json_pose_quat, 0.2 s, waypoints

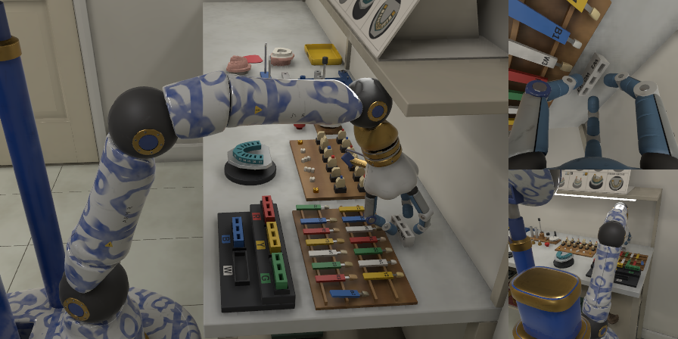R 593 53 35, 39 4 -92, 92 10 39, 34, tips 0 -25 146, 22 13 147, -21 13 147. Base. Camera 285 -687 596, 5 85 -52, 100 -6 0
{"arm": {"position": [0.593, 0.053, 0.035], "rotation": [0.131, 0.656, 0.728, 0.149], "gripper": 0.034, "thumb": [0.000, -0.025, 0.146], "index": [0.022, 0.013, 0.147], "middle": [-0.021, 0.013, 0.147]}, "base": [0.000, 0.000, 0.000]}

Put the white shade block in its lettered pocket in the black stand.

{"arm": {"position": [0.594, 0.053, 0.027], "rotation": [0.103, 0.660, 0.735, 0.116], "middle": [-0.022, 0.012, 0.147]}}
